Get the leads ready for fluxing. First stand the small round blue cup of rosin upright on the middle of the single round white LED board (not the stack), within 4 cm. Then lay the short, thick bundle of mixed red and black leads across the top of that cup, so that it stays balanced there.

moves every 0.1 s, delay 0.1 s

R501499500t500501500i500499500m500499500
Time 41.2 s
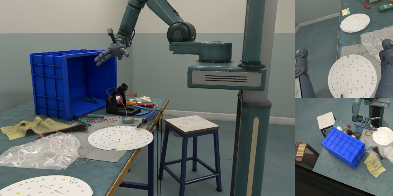C513 R464521515489530405405524519106t500437622i510562623m490562623e498455556

R502503502501500500500t500509500i500491500m500491500
R504509505502499501500t500512500i500488500m500488500
R508518511506499501500t500511499i500489499m500489499
R511529517510498502500t500508499i500490499m500490499
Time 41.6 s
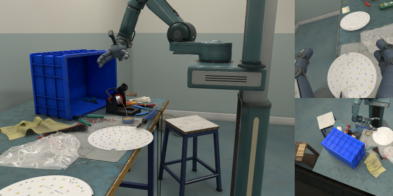C513 R465524516490532406405523519091t500446623i510552624m490552624e498455556

R513534519514499503500t500506500i500496500m500496500
R512534518516501503500t500506500i500495500m500495500
R512531516516504502500t500503500i500499500m500499500
R511529514516508501500t500505501i500490500m500490500
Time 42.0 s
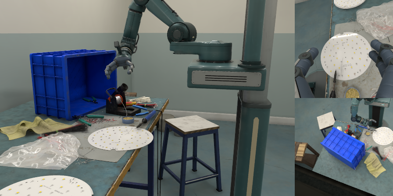C513 R470539524488550415404516523076t500454622i510545623m490545623e498457561

R510527513515510501500t500499500i500497500m500497500
R509526512515510500500t500501500i500499500m500499500
R509526511514511499500t500513499i500490500m500490500
R508527511513513499500t500502500i500501500m500501500
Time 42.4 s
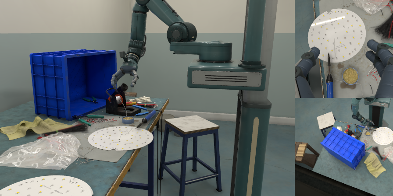C513 R474551530476568430409508540070t500456623i510541623m490541623e499457562

R509529511513513499500
R509531511512513498500t500495500
R509535511510513497500
R509538511507513498500
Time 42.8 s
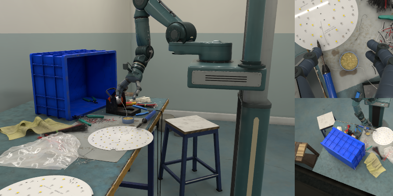C513 R477565535466579449418502558069t500458623i510541623m490541623e497461564

R507533509504509499500
R504523506
R502513503
hold
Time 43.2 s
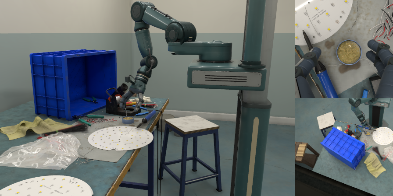C513 R479578538462582457425500566069t500458623i510541623m490541623e494474569

hold
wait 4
R501499501
hold
hold
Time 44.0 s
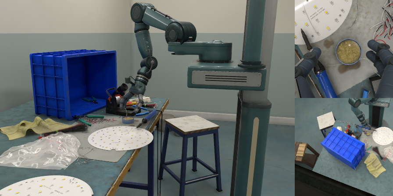C513 R479578539462582457425500566069t500458623i510541623m490541623e494475570

Rt500502500i500499500m500499500
R500503501t500504500i500498500m500498500
R499507503t500510499i500493500m500493500
R498513504500501501500t500503500i500497500m500497500
R498517504t500509499i500492500m500492500
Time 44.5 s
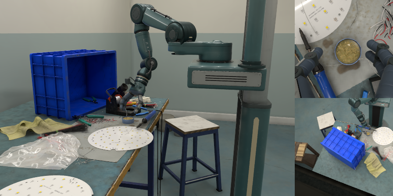C513 R479580539462582457425500566063t500462622i510539623m490539623e494476570

R499518502t500496500i500502500m500502500
R500517501t500499500i500497500m500497500
R501514501t500504500i500495500m500495500
R501509501t500505500i500495500m500495500
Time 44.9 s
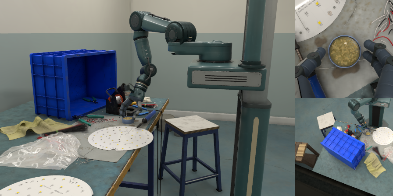C513 R478587540461582457425500566058t500464622i510536623m490536623e493485572

R501504500t500505500i500495500m500495500
R501500500t500505499i500496499m500496499
R501496500t500516497i500488498m500487498
R501492500t500526492i500481495m500480495
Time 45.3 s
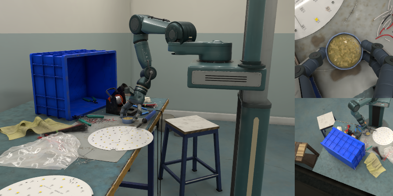C513 R478590540461582457425499567049t500468622i510531623m490532623e492487573

R501485500t500524493i500482496m500481496
R501481500t500522494
R501484500t500518495i500485497m500484497
R501489500t500516497i500487498m500486498
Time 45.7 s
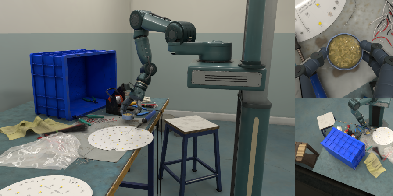C513 R478584540461582457425499567046t500470622i510530623m490531623e493481572

R501494500t500514497i500488498m500488498
Rt500513497i500489498
Rt500513498i500490499
Rm500489499
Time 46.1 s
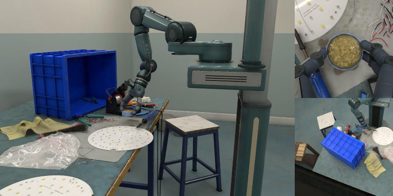C513 R478582540461582457425499567047t500470622i510530623m490531623e494478571

R501499500
R500499495
R500499488500499500500m500489498
R499499477500498500500t500512497
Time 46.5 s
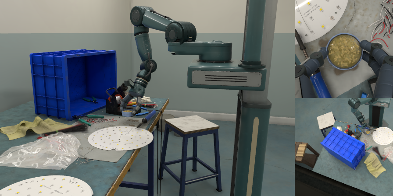C513 R478581539461582457425499567047t500469622i510530623m490531623e493478570

R498499466499496500500t500512498i500491499
R497498455499494500500m500490499
R496498449500493500500e476500451
R496498447500493500500
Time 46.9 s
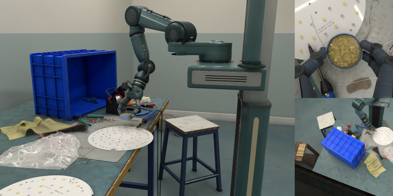C513 R477581525464581454422500562047t500469622i510530623m490531623e487479558

R497499448500493500500
R497502454500495500500m500490498
R498507463500496500500t500511498
R499512475
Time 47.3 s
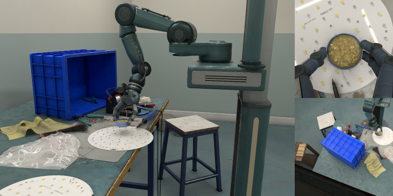C513 R475581503469582452416500554047t500469622i510530623m490531623e480479535

R500516486
R500514494
R501510499
R502505501
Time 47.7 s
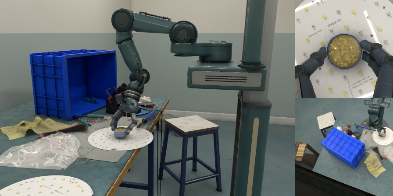C513 R474588495470582451415500553047t500469622i510530623m490531623e477485526

R501501501
hold
hold
Rt500509498i500494499m500493499
R502499502t500503500i500498500m500498500
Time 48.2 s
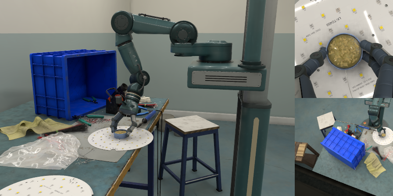C513 R474589495470582451415500553047t500469622i510530623m490531623e477487526

Rt500499500i500501500m500501500
R501498502t500498500i500502500m500502500
R501498501t500497500i500503500m500503500
Rt500496500i500504500m500504500
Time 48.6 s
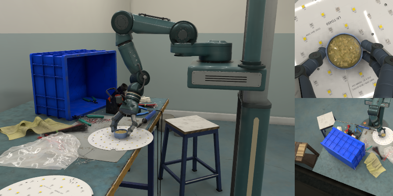C513 R474589495470582451415500553051t500467622i510532623m490533623e477487527

Rt500492500i500509500m500508500
Ri500507500
hold
R501498501
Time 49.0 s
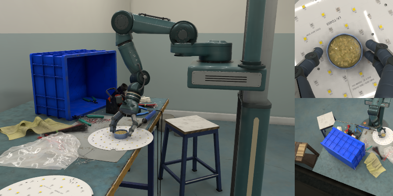C513 R474589495470582451415500553065t500460622i510539623m490540623e477487527

R501493502
R502486503t500505500i500496500m500496500
R503475506t500513500i500488500m500488500
R503467512499502500500
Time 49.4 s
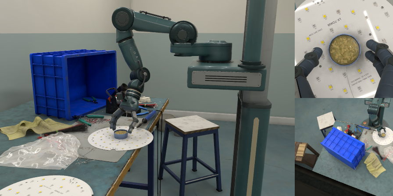C513 R474584496470582451415500552063t500461622i510538623m490539623e478483527

R506469524499505500500t500510500i500488500m500488500
R509476537500507500500t500504499i500496499m500496499
R511485547500509500500t500516496i500487497m500487497e527485547
R512492552500511500500t500504499i500497499m500497499e533491550
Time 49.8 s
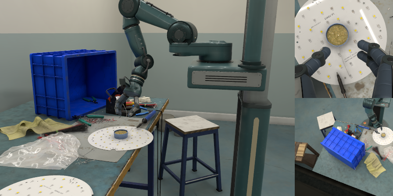C513 R477573508466582454419500559039t500473622i510526623m490527623e484471537

R513496552500511500500t500513497i500489498m500489498e535495546
R513499552500512500500t500495502i500503502m500502502e536499541
R513500553500515500500t500494502e537499536
R513500553500517500500i500505501m500505501e537498529
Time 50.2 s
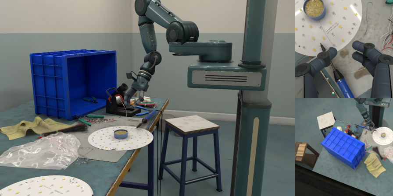C513 R482571531458582460432500573026t500480621i510520623m490520623e499468558

R513500552502517498500
R512500550504517495500
R510499546504516494500
R509499542505516493500e511492498
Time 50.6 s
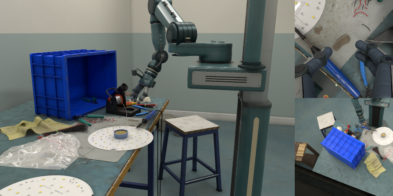C513 R487571554453585475453500588034t500475622i510524623m490524623e513466568

R509499537505516492500
R508499533504516492500
R507500531503517493500
R506500530503517493500
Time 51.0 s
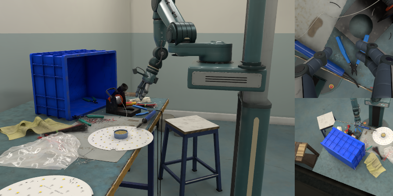C513 R491571570459591491475499597034t500475622i510524623m490524623e516463569

R507500530503516493500
R507501530502516492500
R507503532501517492500
R507506534501517492500
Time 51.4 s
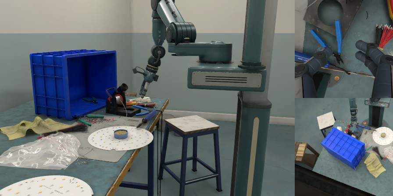C513 R493572583469595502499497600034t500475622i510524623m490524623e516462570

R508511535501516493500
R508515534501513494500
R506514525500508496500
R503511514
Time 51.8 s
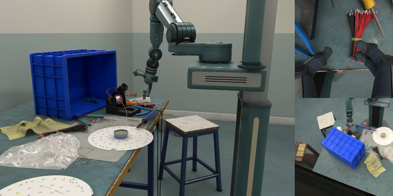C513 R496578598480598509521496598034t500475622i510524623m490524623e514466578

R502506505501501500500
hold
hold
R500499500
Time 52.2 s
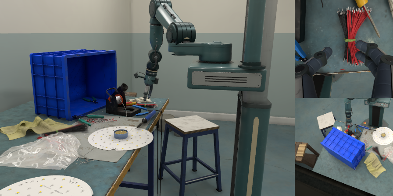C513 R497580600481598509522495597034t500475622i510524623m490524623e514469581

hold
hold
R501503503
R500507506500501500500
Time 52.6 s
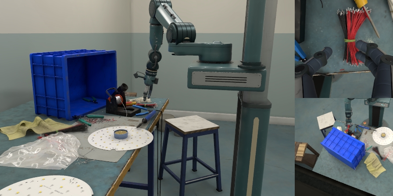C513 R497580600481598510522495597034t500475622i510524623m490524623e514469581

R500512508500502500500
R500515509500503500500
R501517505500503500500
R501518502t500504500i500496500m500496500
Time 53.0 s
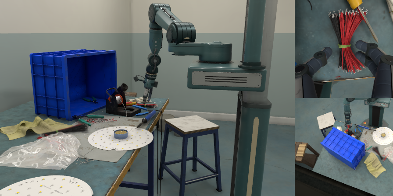C513 R497586604481598510526495597034t500475622i510524623m490524623e513474584

R501515500t500512500i500488500m500489500
R501510499i500489500m500489500
R500505499t500509497i500494498m500493498
Rt500519491i500486494m500485494
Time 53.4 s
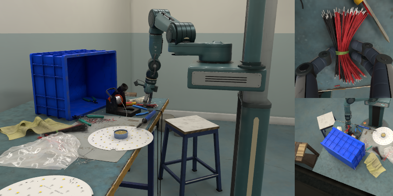C513 R497591604481598510526495596021t500483623i510517624m490518624e513480584

R502501497t500529483i500477489m500476489
R503498494t500530481i500475488m500475488
R504493493t500530481i500474488m500474488
R505488493
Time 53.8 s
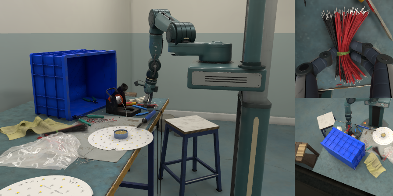C513 R497591602481598510526495596017t500485621i510517622m490517622e513480583

R504484494t500529482
R502482496t500529483m500473487
R501485498
R501490499
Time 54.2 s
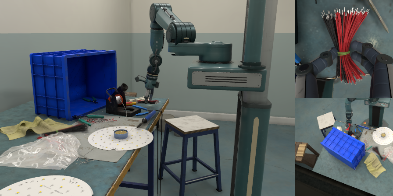C513 R498584600481598510526495596017t500486620i510517622m490518623e514474580

R501495499
hold
hold
R500495497
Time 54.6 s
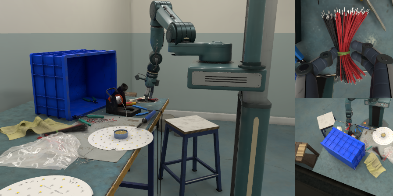C513 R498583600481598510526495596017t500486620i510517622m490518623e514472580

R499489492
R497483481
R494480470
R491482459
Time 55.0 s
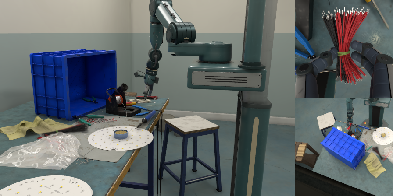C513 R497577594481598510526495596017t500486620i510517622m490518623e514467576

R489486450
R489492446e491492453
R489497446
R488500446499498500500
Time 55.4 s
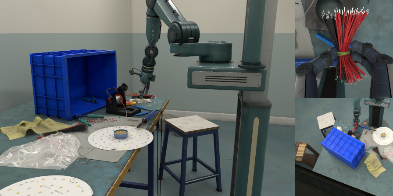C513 R492572573481598511527495596017t500486620i510517622m490518623e511461557

R488500445499495500500
R488499446500491500500
R488499447500488500500t500528484i500473487m500472486
R488500446499486500500
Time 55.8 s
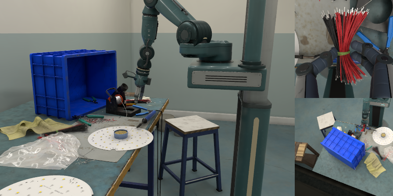C513 R486572549480598509517495598017t500486620i510517622m490518623e509461536

R488500446499484500500
R488500447500484500500
R488500447500484501500
R488501446499485501500
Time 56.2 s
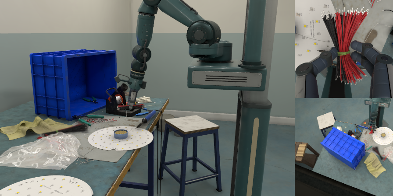C513 R481572525479598504494495600017t500485620i510517622m490517623e508462518

R489504447499487500500
R489511451500490500500
R490517456500493500500
R493520468
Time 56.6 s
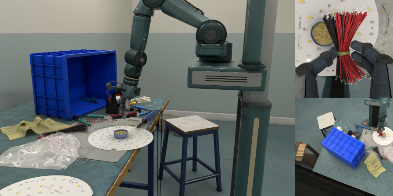C513 R475576503479598500477495597017t500485620i510517622m490517623e506465502

R496521482499499501500
R499516492
R500509497
R500504500
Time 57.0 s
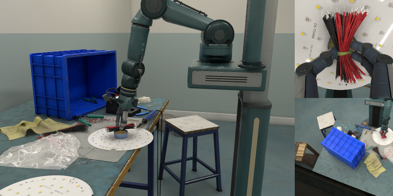C513 R474584495478598499475495597017t500485620i510517622m490517623e505474495

hold
hold
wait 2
R500498501t500525487i500476489m500474487
Rt500517492i500483493m500482492
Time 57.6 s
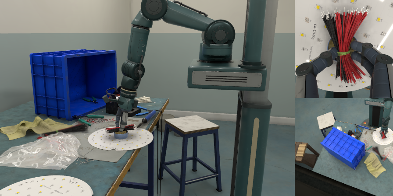C513 R473585495478598499475495597017t500485621i510517622m490517623e505475495

Rt500506498i500494498m500493498
R501499500t500499500i500501500m500501500
Rt500499500i500502500m500502500
Rt500499500i500503500m500502500
